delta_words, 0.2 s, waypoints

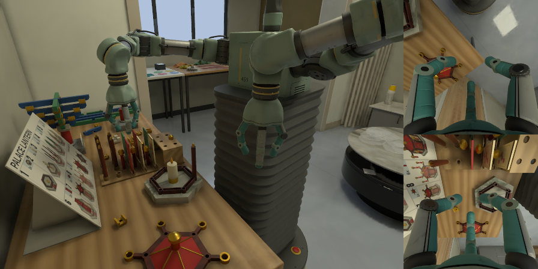R -264 301 731, 0 100 1, 100 0 -3, 39, tips 0 -27 146, 24 13 147, -24 14 147. L 140 292 512, 0 100 0, 96 0 28, 62, tips 0 39 147, 33 -20 147, -34 -19 147. Base. Camera 532, -1 41 91, 100 2 0

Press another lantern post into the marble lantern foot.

R left 109 down 23 away 13 tipleft 2 open 1i500500500m500500500 L right 0 tipaway 0 open 1t500500500i500500500m500500500
